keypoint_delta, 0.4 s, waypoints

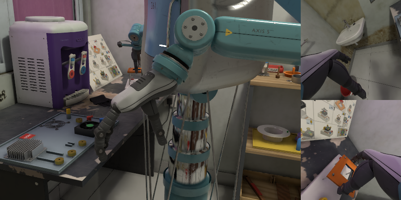R -65 323 1539, 6 100 1, 1 -1 100, 87, tips 15 -5 124, 21 97 125, 4 98 125. L -27 241 483, 0 100 0, 90 0 43, 96, tips 15 12 123, 21 -106 124, 4 -106 125. Base. Camera 1163, 1 31 95, 100 -2 0

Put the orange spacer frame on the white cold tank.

R500510500500501515500501485t501519502i500487501m500495500 B500500500
